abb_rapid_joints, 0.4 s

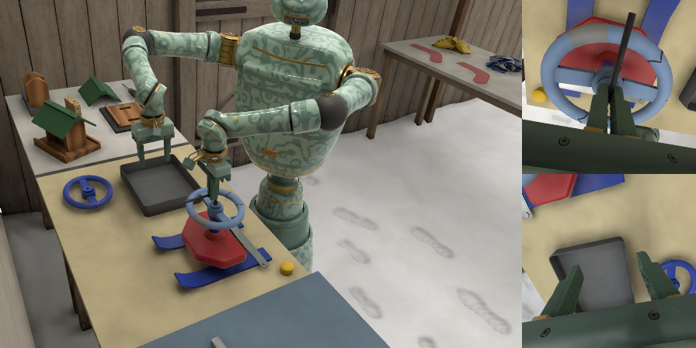R joints 107 39 -107 96 -110 95 -36, 496 -202 1041, -1 0 -100, 88 -47 -1, 66. L joints 104 8 -109 75 130 -90 63, 513 18 1019, 0 0 -100, -47 -88 0, 5. Torso joints 372. Base. Camera 1384 599 1788, -75 -38 -55, -50 86 8
T_ROB_R: MoveAbsJ [107.5,39.3,-107.4,96.1,-109.8,95.2,-35.9], vmax, fine, tool0;
T_ROB_R: g_MoveTo 65.5;
T_ROB_L: MoveAbsJ [104.4,8.0,-108.7,75.4,129.9,-90.4,62.9], vmax, fine, tool0;
T_ROB_L: g_MoveTo 5.2;
Set_torso [372.5];
Set_base [0.0,0.0,0.0];

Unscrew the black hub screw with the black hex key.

T_ROB_R: MoveAbsJ [107.4,39.2,-107.4,95.8,-109.7,95.2,-36.1], vmax, fine, tool0;
T_ROB_L: MoveAbsJ [104.9,7.6,-110.4,75.0,130.3,-88.7,71.0], vmax, fine, tool0;
T_ROB_L: g_MoveTo 0.0;
Set_base [0.1,0.0,0.0];
